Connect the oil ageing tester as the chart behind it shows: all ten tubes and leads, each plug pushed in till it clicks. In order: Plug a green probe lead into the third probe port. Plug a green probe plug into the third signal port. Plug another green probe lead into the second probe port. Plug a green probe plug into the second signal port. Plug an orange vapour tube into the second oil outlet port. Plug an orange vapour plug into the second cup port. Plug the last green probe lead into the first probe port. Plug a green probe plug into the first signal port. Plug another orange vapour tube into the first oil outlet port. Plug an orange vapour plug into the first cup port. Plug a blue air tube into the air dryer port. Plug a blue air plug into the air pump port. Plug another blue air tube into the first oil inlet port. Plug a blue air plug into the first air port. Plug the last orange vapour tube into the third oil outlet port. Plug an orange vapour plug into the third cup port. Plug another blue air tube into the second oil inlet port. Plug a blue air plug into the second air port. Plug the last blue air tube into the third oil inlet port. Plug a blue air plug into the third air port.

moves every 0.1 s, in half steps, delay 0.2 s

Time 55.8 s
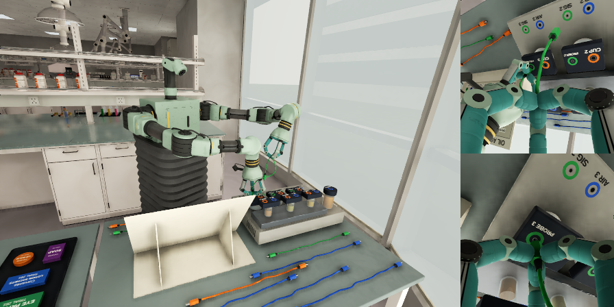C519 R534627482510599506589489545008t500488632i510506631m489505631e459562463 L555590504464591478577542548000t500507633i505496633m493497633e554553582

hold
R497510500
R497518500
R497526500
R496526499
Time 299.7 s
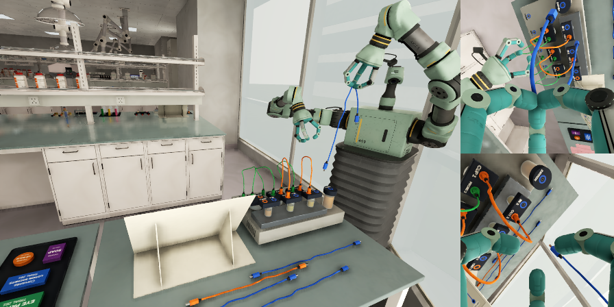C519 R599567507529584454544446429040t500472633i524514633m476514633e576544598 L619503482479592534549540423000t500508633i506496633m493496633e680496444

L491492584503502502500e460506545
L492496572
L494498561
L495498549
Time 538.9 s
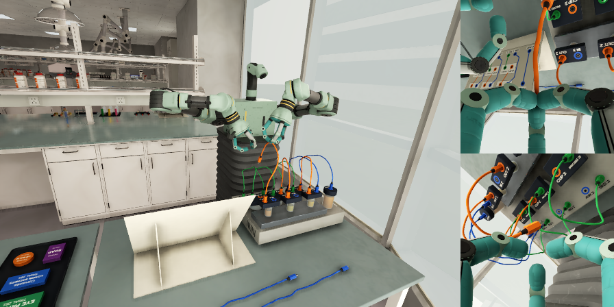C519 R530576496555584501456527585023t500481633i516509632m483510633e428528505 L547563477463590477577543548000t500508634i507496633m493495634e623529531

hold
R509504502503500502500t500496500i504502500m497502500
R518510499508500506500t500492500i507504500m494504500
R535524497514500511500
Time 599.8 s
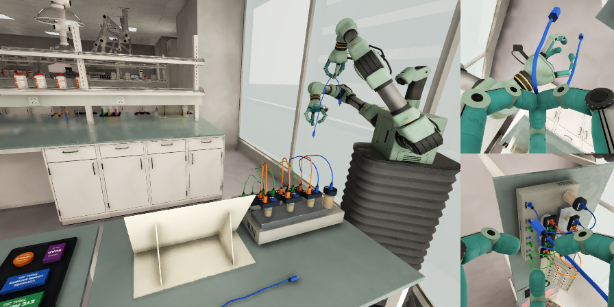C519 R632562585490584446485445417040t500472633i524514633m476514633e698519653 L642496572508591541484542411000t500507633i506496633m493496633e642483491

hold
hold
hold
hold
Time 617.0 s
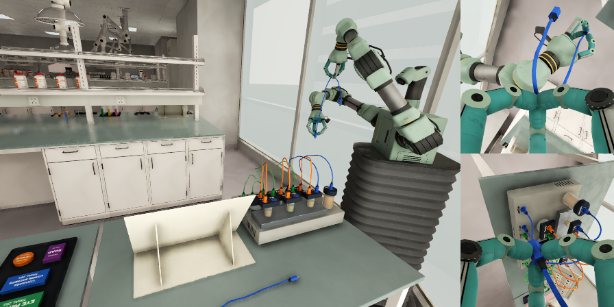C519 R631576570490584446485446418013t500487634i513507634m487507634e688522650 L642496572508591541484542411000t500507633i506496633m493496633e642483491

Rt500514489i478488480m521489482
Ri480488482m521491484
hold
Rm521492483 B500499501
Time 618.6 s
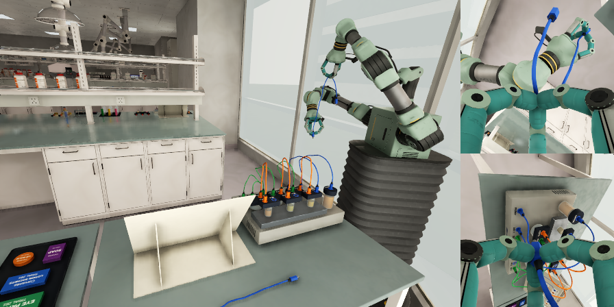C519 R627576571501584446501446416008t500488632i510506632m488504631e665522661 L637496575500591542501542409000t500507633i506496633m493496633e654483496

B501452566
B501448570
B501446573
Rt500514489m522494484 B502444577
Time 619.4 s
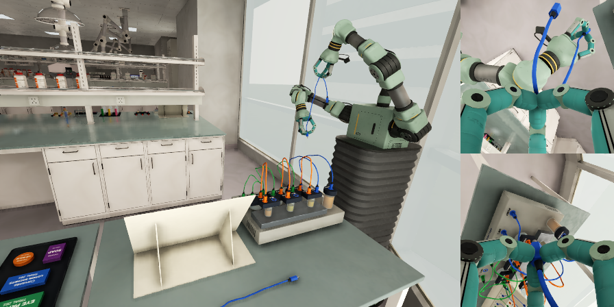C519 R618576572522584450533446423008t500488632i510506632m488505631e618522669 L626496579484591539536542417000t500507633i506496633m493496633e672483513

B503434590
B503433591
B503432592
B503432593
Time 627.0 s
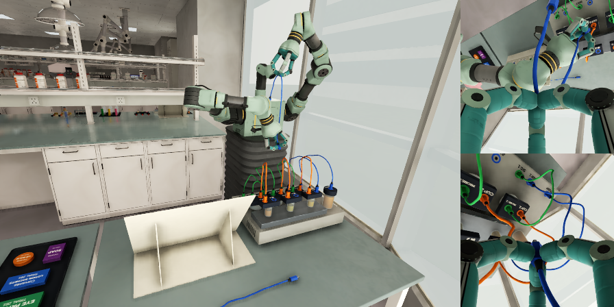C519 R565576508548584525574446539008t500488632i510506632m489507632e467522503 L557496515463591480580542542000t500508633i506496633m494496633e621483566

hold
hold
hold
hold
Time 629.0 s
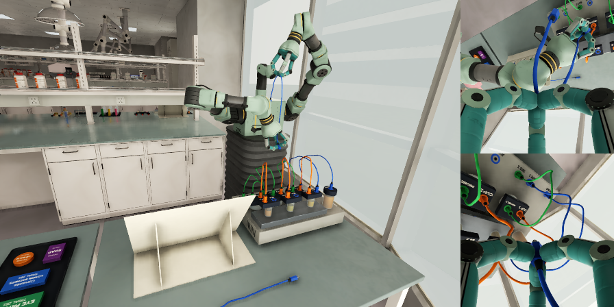C519 R564576508548584525574446539008t500488632i510506632m489507632e467522503 L556496514463591481580542542000t500508633i506496633m494496633e620483565

hold
R505502494498496503500 L508508503
R509508482495492506500 L517522501
R518518461490484513500 L535548497500498500500
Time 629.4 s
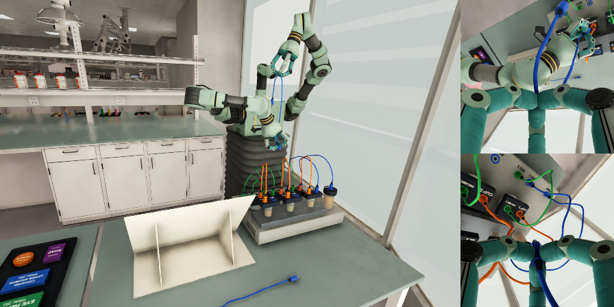C519 R564576508548584525574446539008t500488632i510506632m489507632e467522503 L556496514463591481580542542000t500508633i506496633m494496633e620483565

R527528442485478519500 L553570490500496500500
R533534427480472523500 L565588487
R537538420479470524500 L571598486500496500500
R536540417478468526500 L573602488500496500500
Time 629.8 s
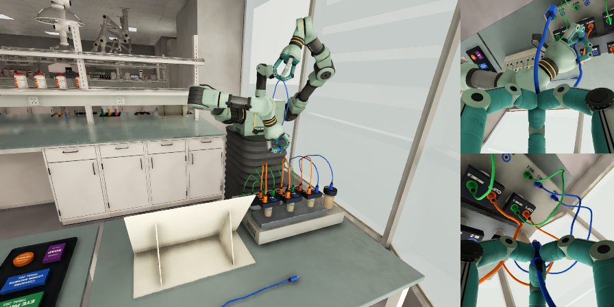C519 R566580501540588525574453548008t500488632i510506632m489507632e477521500 L561504513463591480580542543000t500508633i506496633m494496633e631489563

R535540416478468526500 L570602488500496500500
R533540417476468527500t500515488i478487480m521487481 L569602490500496500500
R533542417478470526500 L570602488500496500500
R535550418480472523500 L570602488500496500500
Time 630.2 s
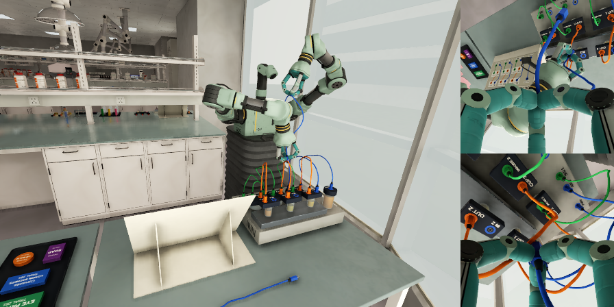C519 R572587487523595520569469566008t500488632i510506632m489507632e494519496 L573521510463591479579542545000t500508633i506496633m494496633e645500561

R533560422484478518500 L571602486500496500500
R530572432489486511500 L569602485500496500500
R525580448 L569600485500496500500
R519574479 L567598486500496500500
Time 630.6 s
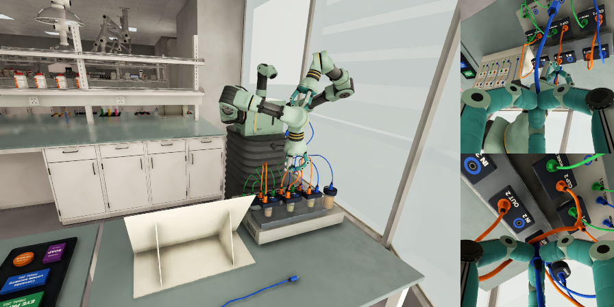C519 R577595473509599513561485578008t500488632i510506632m489506632e510523495 L584537508464590478578543547000t500508633i506496633m494496633e657512562

R513562510 L561592489500496500500
R509544527 L549576492
R504528531 L535554497
R501514521 L520528497
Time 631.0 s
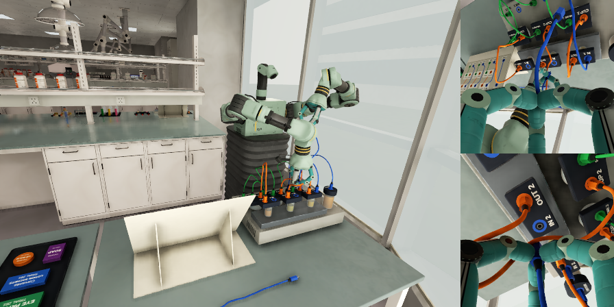C519 R580607469507599511560487579008t500488632i510506632m489506632e515530493 L595553505464590477576543548000t500508633i506496633m494496633e666523564

L508512499
hold
hold
hold
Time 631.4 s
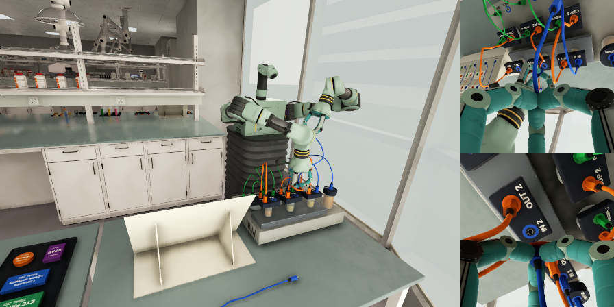C519 R581610472507599511560487579008t500488632i510506632m489506632e515531493 L599559504464590477576543549000t500508633i506496633m494496633e668526565

hold
hold
hold
R496498502 L494496501
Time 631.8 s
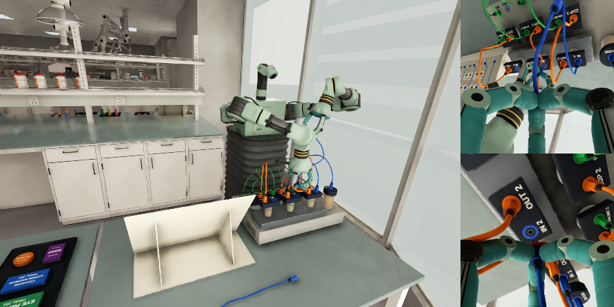C519 R581610472507599511560487579008t500488632i510506632m489506632e515531493 L599559504464590477576543549000t500508633i506496633m494496633e668526565

hold
hold
hold
R498498503 L498498503
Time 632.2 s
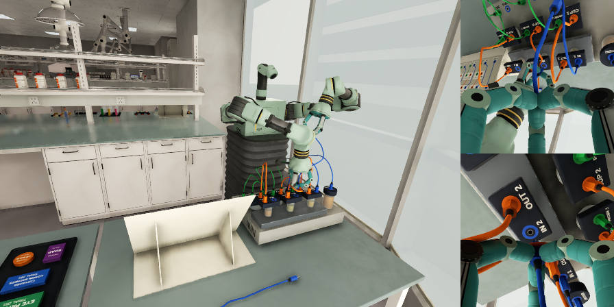C519 R581610472507599511560487579008t500488632i510506632m489506632e514531493 L599559504464590477576543549000t500508633i506496633m494496633e668525565

hold
hold
hold
hold
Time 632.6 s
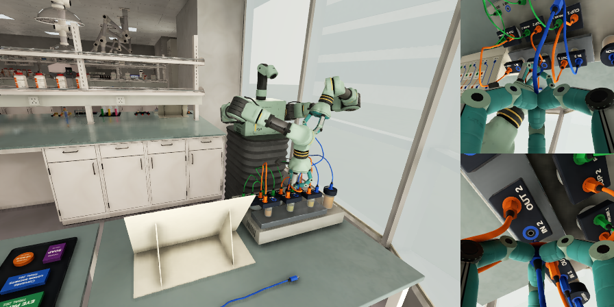C519 R581610472507599511560487579008t500488632i510506632m489506632e514531493 L598559504464590477576543549000t500508633i506496633m494496633e668525565

R497504500
R497510498499500502500
R497514498
R498514499
R499514502
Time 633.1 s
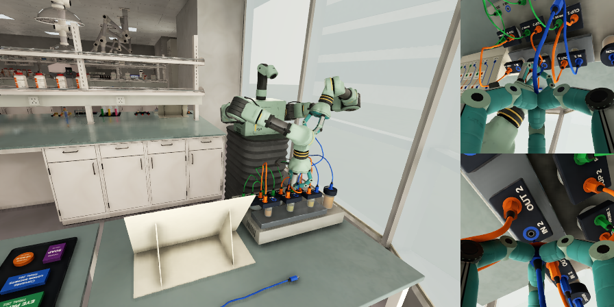C519 R580612471506599511560488579008t500488632i510506632m489506632e515532493 L598559504464590477576543549000t500508633i506496633m494496633e668526565

R498512503498500499500
R498512503
R498512503
R498512503
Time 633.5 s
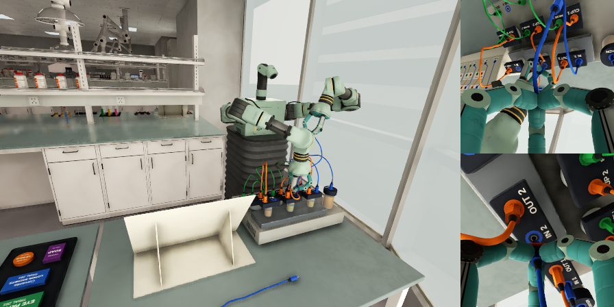C519 R580614471506599510560488579008t500488632i510506632m489506632e515533493 L598559504464590477576543549000t500508633i506496633m494496633e668526565

R498510503
R499508504
hold
hold
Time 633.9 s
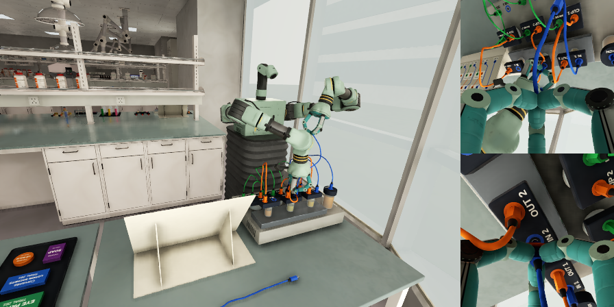C519 R580616471507599510560488579008t500488632i510506632m489506632e515534493 L598559504464590477576543549000t500508633i506496633m494496633e668526565

hold
R498510503
R498516503
R499522504
R499526504
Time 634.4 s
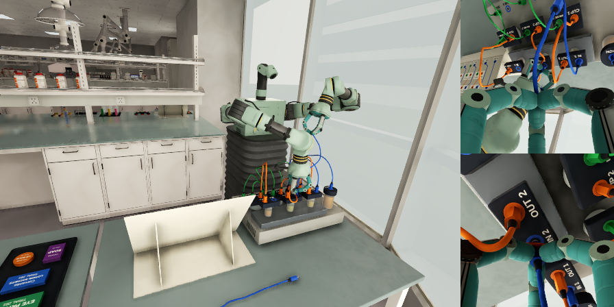C519 R580616471507599510560488579008t500488632i510506632m489506632e515534492 L598559504464590477576543549000t500508633i506496633m494496633e668526565

hold
hold
R498508503
R498502503
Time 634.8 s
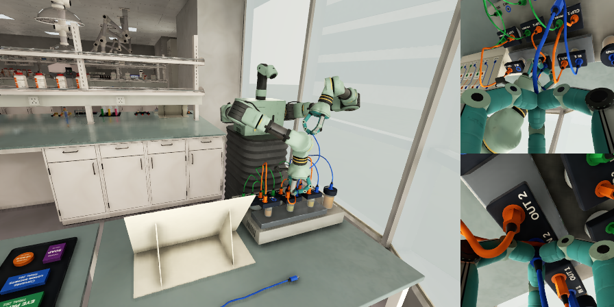C519 R580618471507599509560488579008t500488631i510506632m489506632e515536492 L598559504464590477576543549000t500508633i506496633m494496633e667526564

hold
hold
hold
hold
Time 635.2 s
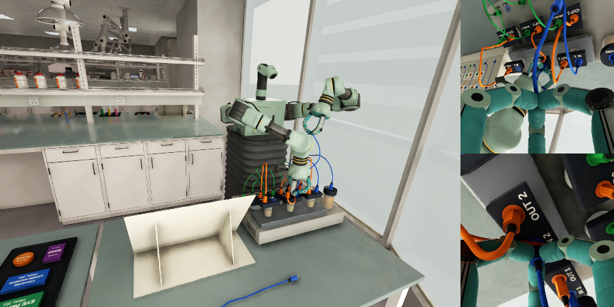C519 R580618471507599510560488579008t500488632i510506632m489506632e515535492 L598559504464590477576543549000t500508633i506496633m494496633e667526564

R498500503t500514490i480489483m520490484
R498498503t500506495i490494492m511495492
Rt500496500i502501499m499502499
Rt500492501i507504501m494504501
R498492503t500492501i508505501m494505501
R498484503t500493501i507504501m495504501
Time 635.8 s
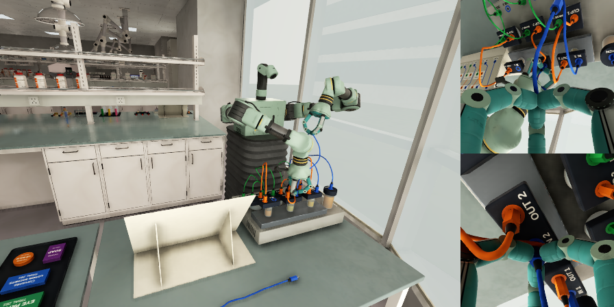C519 R580618471506599510560488579013t500485632i512507632m487507631e515535492 L599559504464590477576543549000t500508633i506496633m494496633e668526565

R498468503i503502501m498502501
R497452500
R495436496i499499500m501500500
R492422494t500500501
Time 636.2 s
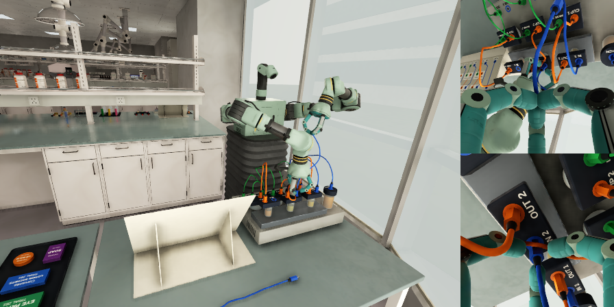C519 R580613471507599510560488579026t500478633i518510633m482510633e514533493 L598559504464590477576543549000t500508633i506496633m494496633e668526565

R490406493497494498500t500501500
R490394493496488495500t500502500
R492386497490476490500 L493496502
R494384501488468486500t500502500e474438520 L486496502
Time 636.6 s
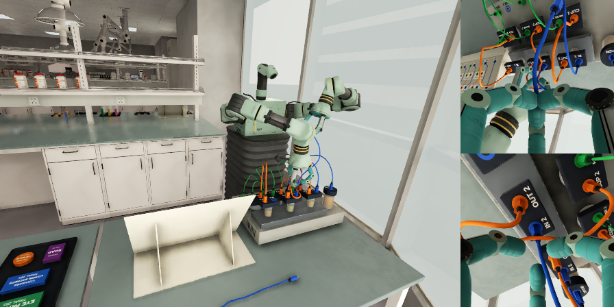C519 R579601470508599509558488581024t500479633i517510633m483510633e512525494 L598559504464590477576543549000t500508633i506496633m494496633e668525565

R494388508485462483500 L474494500
R491398515483458482500 L460492500
R481420531483458482500 L444488497
R471444548485458481500 L430486496498498499500
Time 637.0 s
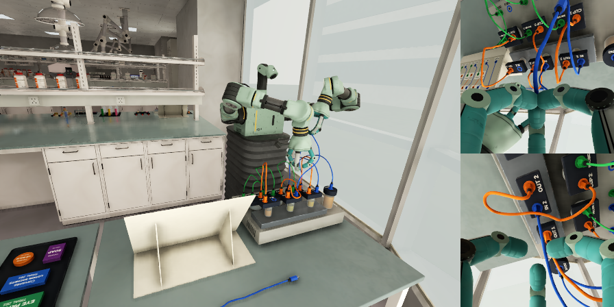C519 R578582470516599503538491592023t500481633i517510633m483510633e506515498 L594558504464590477576543549000t500508633i506496633m494496633e666525563

R461468564485458481500 L418484495
R454480573485458481500 L411484495
R452488579485458481500 L411484495
R452488582485458481500 L415486495
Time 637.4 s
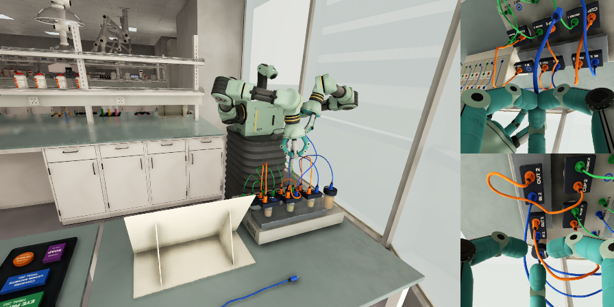C519 R573576479526597499514497599023t500481633i517510633m483510633e492512500 L582556502465591476576542549000t500508633i506496633m494496633e658522557

R452490582485456481500 L430486496
R454490583483456482500 L443488499
R454490583483456482500 L460490500
R454488583483458482500 L474494500
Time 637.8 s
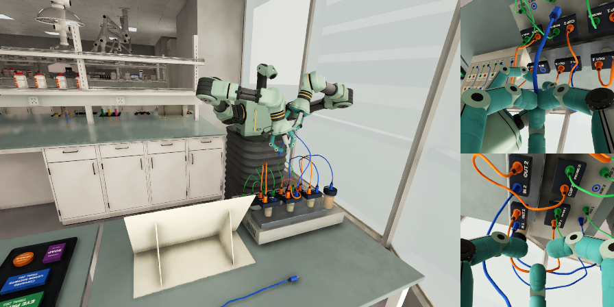C519 R566575490536593498494505600023t500481633i517510633m483510633e476514503 L571555501465591476576542549000t500508633i506496633m494496633e649520552

R455488584485458481500m499500500 L486498502
R457488583485458481500e418526531 L494500501
R456490580483458482500
R458490574483460482500
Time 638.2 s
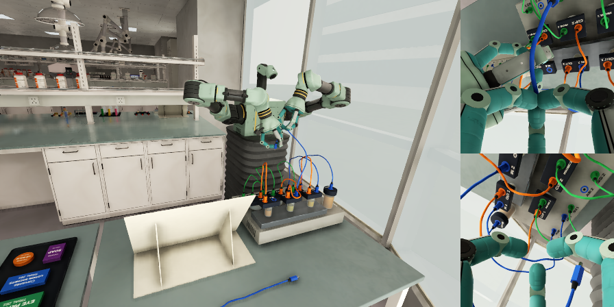C519 R558573505547588499469517594023t500481633i517510633m483510633e462518507 L567554501465591476576542549000t500508633i506496633m494496633e646519550

R465492562488468486500
R475494546493476490500
R486496527496486495500
hold
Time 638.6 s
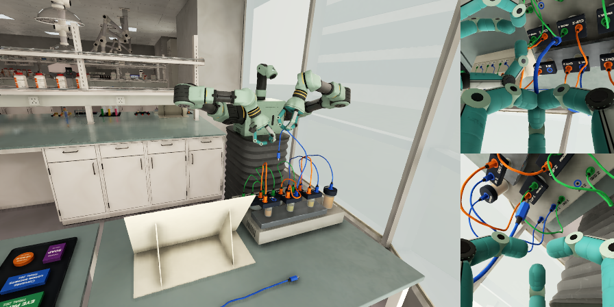C519 R552572514554584502455526585023t500481633i517510633m483510633e451522512 L567554501465591476576542549000t500508633i506496633m494496633e646519550

L503498502
hold
hold
hold
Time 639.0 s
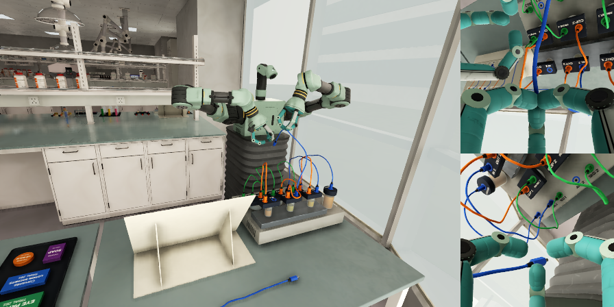C519 R552572515554584503454527584023t500481633i517510633m483510633e450523513 L568554501465591476576542549000t500508633i506496633m494496633e646519550

hold
hold
R503496502
R505496504 L504498505
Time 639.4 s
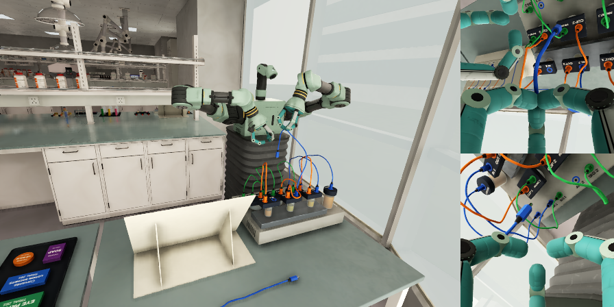C519 R552572515554584503454527585023t500481633i517510633m483510633e450523513 L567554501465591476576542549000t500508633i506496633m494496633e646519550

hold
hold
hold
hold
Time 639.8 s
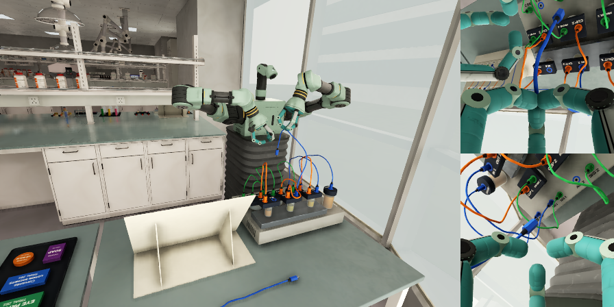C519 R552572515554584503454527585023t500481633i517510633m483510633e450523513 L568554501465591476576542549000t500508633i506496633m494496633e646519550

hold
hold
hold
hold
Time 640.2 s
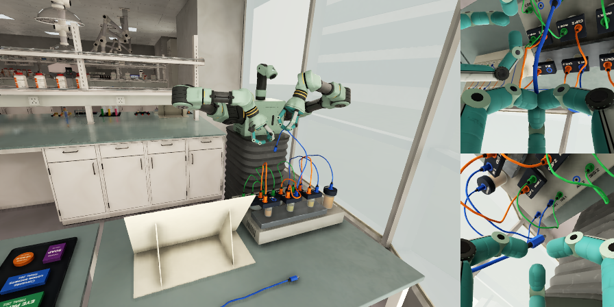C519 R552572515554584503454527585023t500481633i517510633m483510633e450523513 L568554501465591476576542549000t500508633i506496633m494496633e646519550

hold
hold
hold
hold
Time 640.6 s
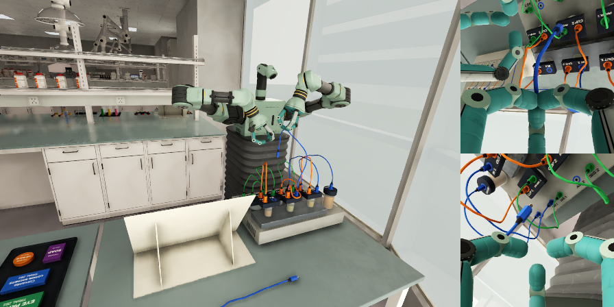C519 R552572515554584503454527585023t500481633i517510633m483510633e450523513 L568554501465591476576542549000t500508633i506496633m494496633e646519550

hold
hold
hold
hold
